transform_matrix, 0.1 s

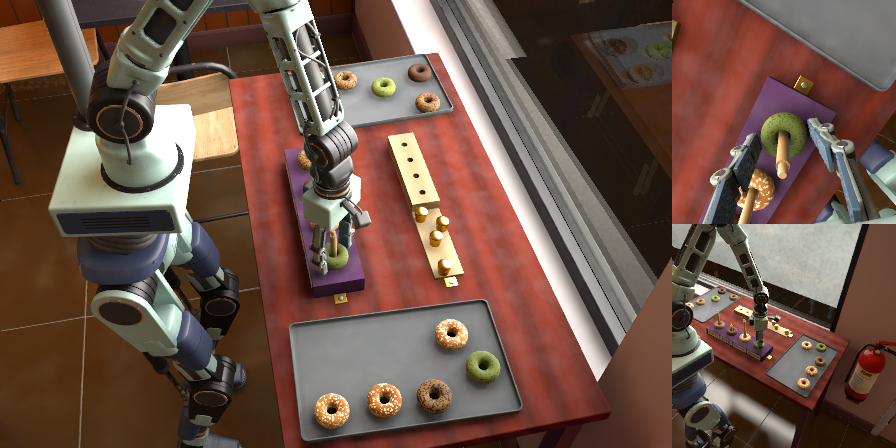R 372 -95 67, 0 0 -100, -62 -79 0, 66. Base. Camera 359 -908 1113, 2 64 -76, 100 -4 -1
matrix: 0.785 -0.619 -0.003 0.372 -0.619 -0.785 0.004 -0.095 -0.005 -0.001 -1.000 0.067; gripper: 0.066
base: 0.000 0.000 0.000

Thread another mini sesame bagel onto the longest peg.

matrix: 0.786 -0.619 -0.002 0.373 -0.619 -0.786 0.004 -0.095 -0.004 -0.002 -1.000 0.091; gripper: 0.070
